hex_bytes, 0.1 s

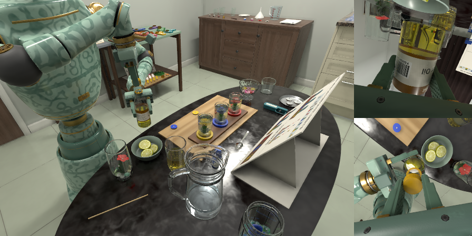R -159 291 647, 9 100 1, 14 0 -99, 29. L -153 420 638, 27 14 -95, 96 0 27, 51. Base. Camera 1300, -3 58 81, 100 5 0

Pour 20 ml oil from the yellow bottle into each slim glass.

7EB804817803870800FFF800800800800800800963800800800
